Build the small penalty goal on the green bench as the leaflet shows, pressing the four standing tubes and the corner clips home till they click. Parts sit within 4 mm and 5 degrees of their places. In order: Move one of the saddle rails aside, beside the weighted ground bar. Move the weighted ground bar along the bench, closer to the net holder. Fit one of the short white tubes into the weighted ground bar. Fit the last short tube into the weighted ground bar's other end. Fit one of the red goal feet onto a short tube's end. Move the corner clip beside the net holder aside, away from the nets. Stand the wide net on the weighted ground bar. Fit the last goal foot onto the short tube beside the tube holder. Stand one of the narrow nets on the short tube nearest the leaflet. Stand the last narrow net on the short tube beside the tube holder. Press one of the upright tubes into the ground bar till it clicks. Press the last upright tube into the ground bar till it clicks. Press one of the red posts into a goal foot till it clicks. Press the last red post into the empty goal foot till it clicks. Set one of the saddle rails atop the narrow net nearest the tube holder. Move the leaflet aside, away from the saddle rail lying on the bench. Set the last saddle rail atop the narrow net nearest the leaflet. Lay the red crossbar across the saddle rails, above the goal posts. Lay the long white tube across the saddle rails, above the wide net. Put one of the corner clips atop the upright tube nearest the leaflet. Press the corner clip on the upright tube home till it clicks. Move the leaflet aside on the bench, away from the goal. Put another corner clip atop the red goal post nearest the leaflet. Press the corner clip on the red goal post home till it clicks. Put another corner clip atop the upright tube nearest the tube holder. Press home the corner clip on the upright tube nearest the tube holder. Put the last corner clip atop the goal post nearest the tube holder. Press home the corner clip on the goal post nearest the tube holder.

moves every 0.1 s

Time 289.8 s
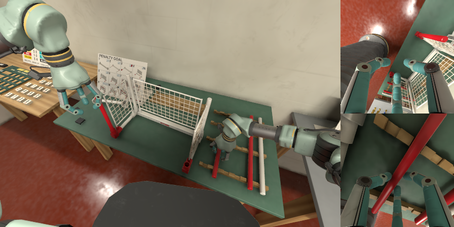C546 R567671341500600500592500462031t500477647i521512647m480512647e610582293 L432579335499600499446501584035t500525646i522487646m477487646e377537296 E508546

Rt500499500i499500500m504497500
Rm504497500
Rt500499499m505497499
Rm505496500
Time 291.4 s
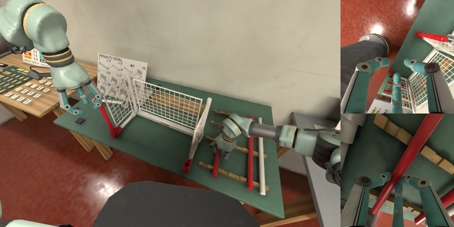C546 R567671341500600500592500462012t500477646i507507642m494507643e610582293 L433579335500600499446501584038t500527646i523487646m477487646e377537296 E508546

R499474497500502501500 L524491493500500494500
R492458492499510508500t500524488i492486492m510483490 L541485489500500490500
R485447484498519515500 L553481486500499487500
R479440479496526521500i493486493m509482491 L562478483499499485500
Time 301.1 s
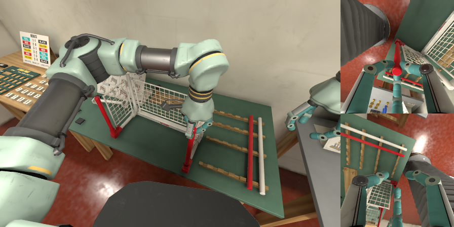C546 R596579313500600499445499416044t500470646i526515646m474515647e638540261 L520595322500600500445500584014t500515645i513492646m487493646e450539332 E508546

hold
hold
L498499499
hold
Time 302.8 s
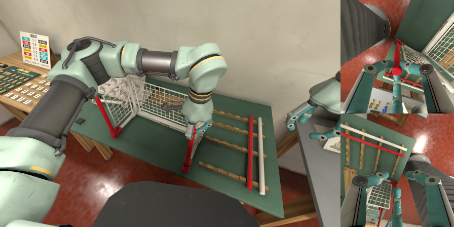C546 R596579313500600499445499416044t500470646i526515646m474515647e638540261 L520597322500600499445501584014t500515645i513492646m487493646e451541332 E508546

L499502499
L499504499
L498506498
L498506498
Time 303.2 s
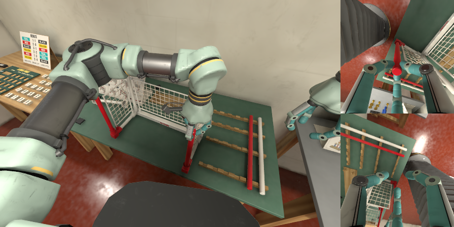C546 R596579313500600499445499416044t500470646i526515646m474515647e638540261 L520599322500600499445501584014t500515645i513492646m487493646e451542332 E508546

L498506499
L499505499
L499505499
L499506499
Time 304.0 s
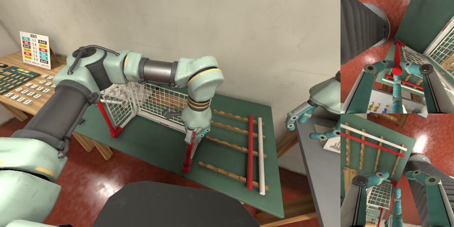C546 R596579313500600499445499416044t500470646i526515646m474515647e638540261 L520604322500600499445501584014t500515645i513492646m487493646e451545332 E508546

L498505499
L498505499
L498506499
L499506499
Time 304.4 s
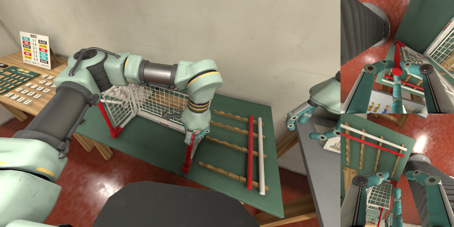C546 R596579313500600499445499416044t500470646i526515646m474515647e638540261 L520606322500600499445501584014t500515645i513492645m487493645e451547332 E508546

L499508499
L499510499
L498513499
L498514499t500476485i470518476m530517476
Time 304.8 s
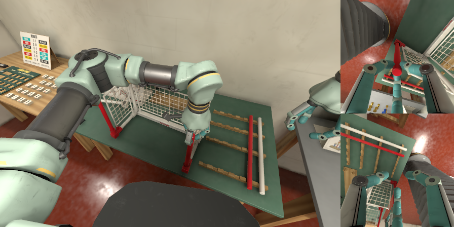C546 R596579313500600500445499416044t500470646i526515646m474515647e639541262 L521606323501600500445500584014t500515645i513492645m488493645e451547333 E508546

L499499500500500500500
L498499500
hold
hold
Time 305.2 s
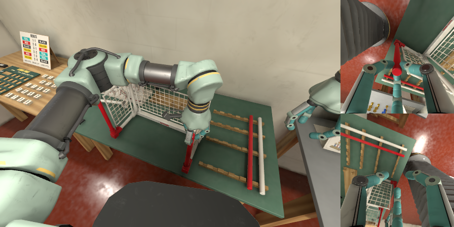C546 R596579313500600499445499416044t500470646i526515646m474515647e638540261 L520606323500600500445500584014t500515645i513492645m488493645e451547332 E508546

hold
hold
L499499499
hold
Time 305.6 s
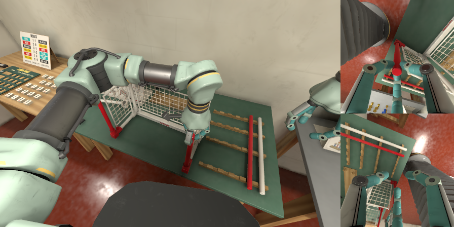C546 R596579313500600499445499416044t500470646i526515646m474515647e638540261 L520606323500600500445500584014t500515645i513492645m488493645e451547333 E508546

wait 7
Lt500481489i475515482m525514482
Lt500492497i490506495m510506495
Lt500501500i501500500m499500500
Lt500502500i501499500m499499500
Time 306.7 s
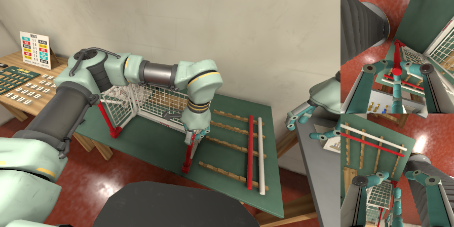C546 R596579313500600499445499416044t500470646i526515646m474515647e638540261 L521606323500600500445500584015t500516645i514492646m487493646e451547332 E508546

Lt500503500i502499500m498499500
Lt500503500i503498500m497498500
Lt500508500i506496500m493496500
Lt500506501i506497501
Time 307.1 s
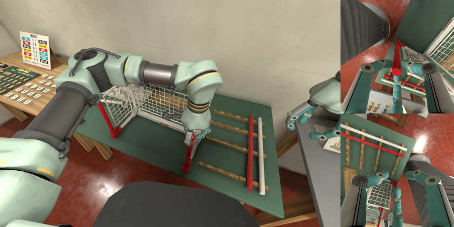C546 R596579313500600499445499416044t500470646i526515646m474515647e638540261 L520606323500600500445500584025t500521645i518489646m483490646e451547332 E508546

Lm495497501
Lt500502501
hold
hold
L499497499
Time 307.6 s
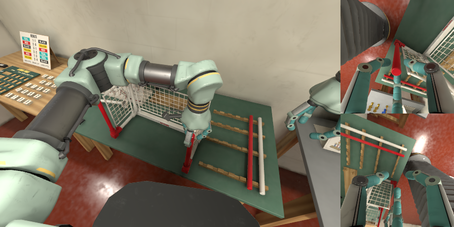C546 R596579313500600499445499416044t500470646i526515646m474515647e638540261 L520606322500600500445500584035t500526647i522488647m478487647e451547332 E508546

L498489499
L498479498
L498466498
L498457498
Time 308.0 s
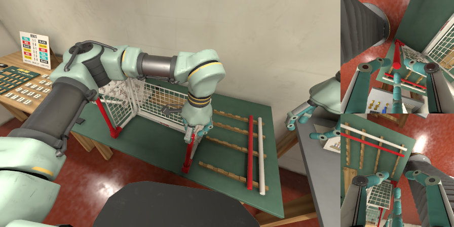C546 R596579313500600499445499416044t500470646i526515646m474515647e638540261 L520598322501600500445500584035t500526647i522488647m478487647e450543332 E508546

L499456498
L499462498
L499476498
L499487499
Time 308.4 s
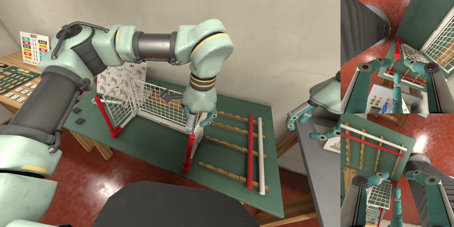C546 R596579313500600499445499416044t500470646i526515646m474515647e638540261 L520587322500600500445500584035t500526647i522488647m478487647e450533331 E508546

L499496499499500500500
hold
hold
hold
hold
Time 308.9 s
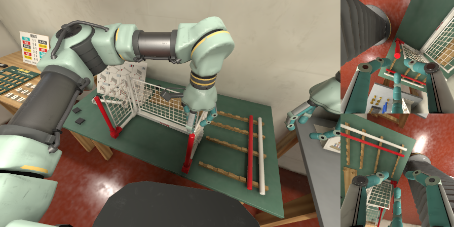C546 R596579313500600499445499416044t500470646i526515646m474515647e638540261 L520586322500600499445501584035t500526647i522488647m478487647e450533330 E508546

B501502498
B506510492
B513522483
L495500502500500500500 B520534474
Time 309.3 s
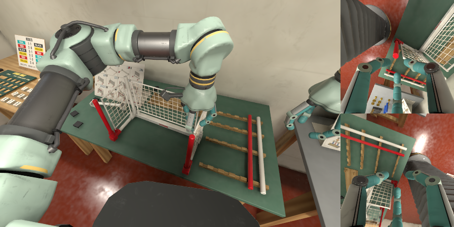C546 R595579313499600500445499416044t500470646i526515646m474515647e637540264 L519586323500600499445500584035t500526647i522488647m478487647e448533331 E508546

B526544467
B530551461
B533554458
B533554457
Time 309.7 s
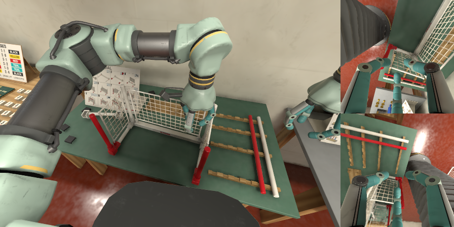C546 R596579313500600499445499416044t500470646i526515646m474515647e641540262 L520586323500600499445501584035t500526647i522488647m478487647e452533328 E508546

B531551459
L503498497 B527545464
B522537471
B516527480
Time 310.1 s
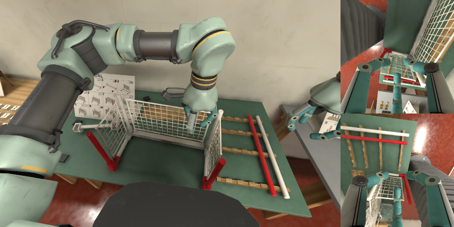C546 R596579312500600499445499416044t500470646i526515646m474515647e641540260 L521586322500600499445501584035t500526647i522488647m478487647e452533328 E508546

B508514489
hold
hold
hold
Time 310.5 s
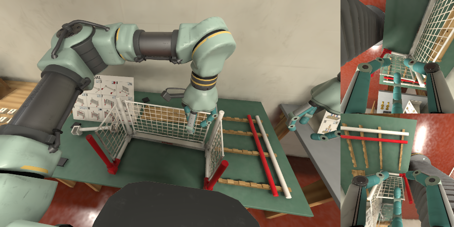C546 R596579312499600500445499416044t500470646i526515646m474515647e639540261 L520586322500600499445501584035t500526647i522488647m478487647e451533331 E508546

hold
hold
hold
hold
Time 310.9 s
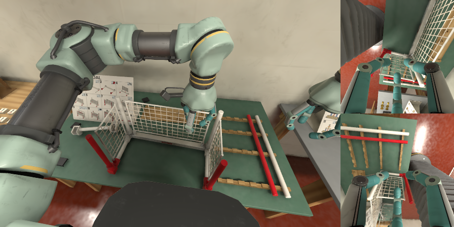C546 R596579313500600499445499416044t500470646i526515646m474515647e639540261 L520586322500600499445501584035t500526647i522488647m478487647e451533330 E508546

hold
hold
hold
hold
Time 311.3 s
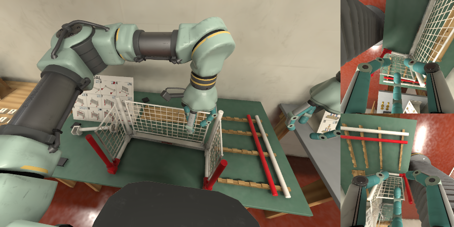C546 R596579313499600499445499416044t500470646i526515646m474515647e638540261 L520586322500600499445501584035t500526647i522488647m478487647e450533331 E508546

L496498500i501499500m499499500
L486494502500501500500t500505500i505497500m495497500
L473489504500502500500
L455485509500504500500
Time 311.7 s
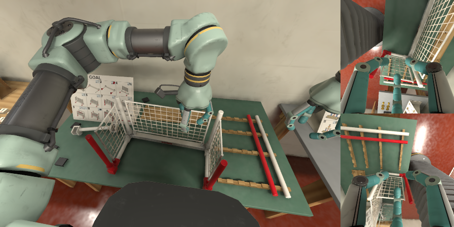C546 R596579313500600499445499416044t500470646i526515646m474515647e638540261 L515584323500600499447501584044t500530647i526485647m474485647e447532330 E508546

L440484513500505500500
L431488518500506500500
L428494522500506500500
L428502526500506500500
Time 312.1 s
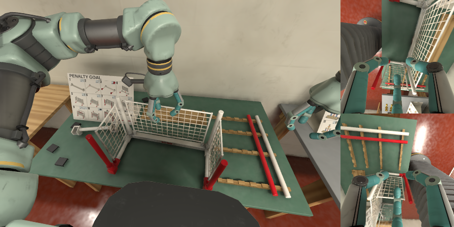C546 R596579313500600499445499416044t500470646i526515646m474515647e639540261 L492581330500600499453501588046t500531647i527485647m473485647e425529327 E508546

L429508528500506500500
L431512529500506500500
L431514530500506500500
L431514530500506500500
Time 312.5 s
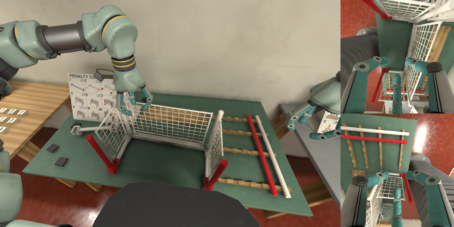C546 R596579313500600499445499416044t500470646i526515646m474515647e639540261 L468585341501600499459501591046t500531647i527485647m473484647e403531318 E508546

L431515530501506501500
L431515530501506501500
L432515530501506501500
L432514531501506500500
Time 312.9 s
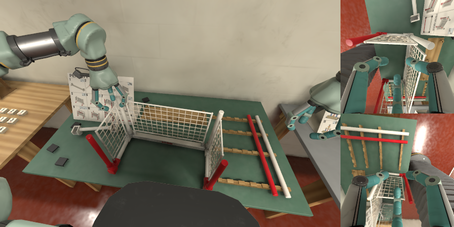C546 R596579313500600499445499416044t500470646i526515646m474515647e639540261 L443591352500600499466501594046t500531647i527485647m473484647e389535309 E508546

L432514531501506500500
L433516530501506500500
L434520529500506501500
L438526527501506501500
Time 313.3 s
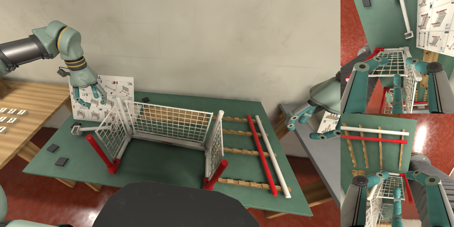C546 R596579313500600499445499416044t500470646i526515646m474515647e639540261 L423597362501600499472501596046t500531647i527485647m473484647e383538304 E508546

L444534526501506501500
L452543522501506500500
L459550519501506500500
L467555515501506500500
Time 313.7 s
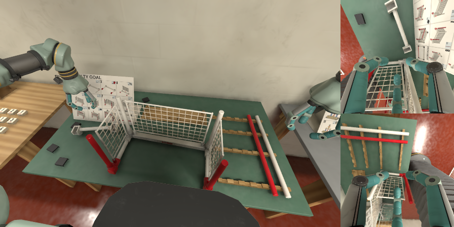C546 R596579313500600499445499416044t500470646i526515646m474515647e639540261 L403613371501600499480501598046t500531647i527485647m473484647e382545304 E508546

L474559513501506501500
L478560511501505501500
L480561510501505500500
L480561510501505500500
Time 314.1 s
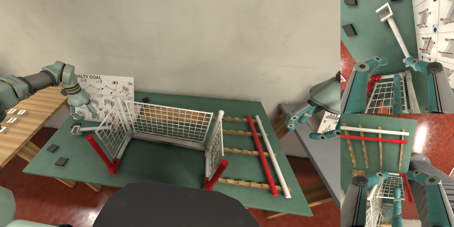C546 R596579313500600499445499416044t500470646i526515646m474515647e639540261 L395632375500600499486501599046t500531647i527485647m473484647e385556307 E508546

L481559510501505500500
L483552508501504500500
L487541506501503500500
L492524503
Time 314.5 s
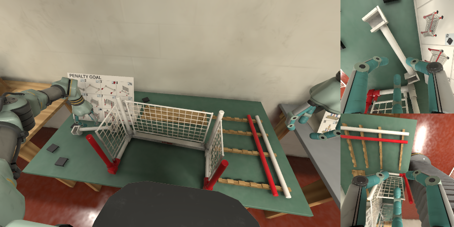C546 R596579313500600499445499416044t500470646i526515646m474515647e639540261 L389653379501600499492501600046t500531647i527485647m473484647e393569312 E508546

L497510500501501501500
hold
hold
hold
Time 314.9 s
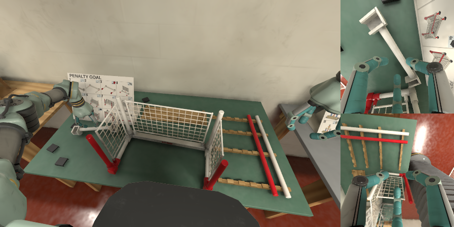C546 R596579312500600499445499416044t500470646i526515646m474515647e639540261 L388655379500600500492500600046t500531647i527485647m473484647e394571313 E508546

hold
hold
L502498499
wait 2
L501498498
hold
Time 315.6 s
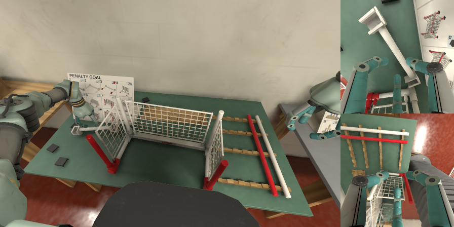C546 R596579313500600499445499416044t500470646i526515646m474515647e639540261 L388655379500600500492500600046t500531647i527485647m473484647e395571313 E508546

hold
hold
L501506498
L502515498500499500500
L502524498
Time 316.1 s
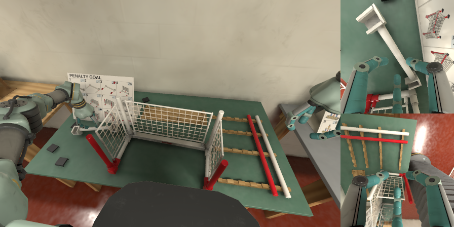C546 R596579313500600499445499416044t500470646i526515646m474515647e639540261 L389658379500600500492500600046t500531647i527485647m473484647e396572314 E508546

L502527498
L501525498
L501521498
L500512498
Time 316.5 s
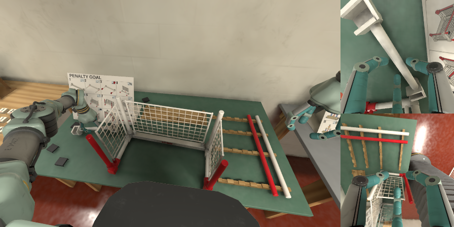C546 R596579313500600499445499416044t500470646i526515646m474515647e639540261 L389667379500600500491500600046t500531647i527485647m473484647e402579315 E508546

L501505498
hold
hold
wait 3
L501497497
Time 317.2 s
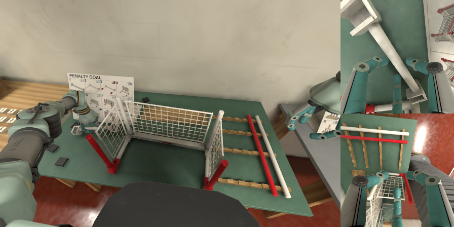C546 R596579313500600499445499416044t500470646i526515646m474515647e639540261 L389668379500600500491500600046t500531647i527485647m473484647e404581316 E508546

hold
L500497496
hold
hold
